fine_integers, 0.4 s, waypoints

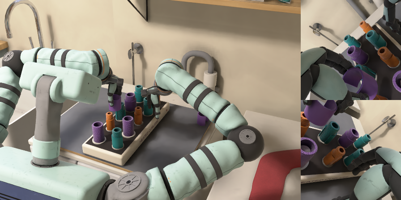R 524 -142 994, -3 1 -100, 79 61 -1, 55, tips 13 5 105, 17 73 106, 4 73 105. L 503 -6 1021, 1 0 -100, -100 -9 -1, 39, tips 13 -13 104, 18 -65 105, 4 -64 105. Base. Camera -369 -474 1591, 81 31 -50, 36 -93 -1
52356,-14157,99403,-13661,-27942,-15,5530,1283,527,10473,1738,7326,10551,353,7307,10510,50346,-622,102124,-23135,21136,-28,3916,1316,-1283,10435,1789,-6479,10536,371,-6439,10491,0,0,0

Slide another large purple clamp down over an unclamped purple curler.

60028,-19951,98553,-17308,-26062,-36,5596,1292,539,10476,1735,7408,10536,361,7345,10510,48484,-6289,101439,-22318,22103,-89,2409,1391,-2195,10351,1714,-5829,10435,362,-6138,10491,0,1,2
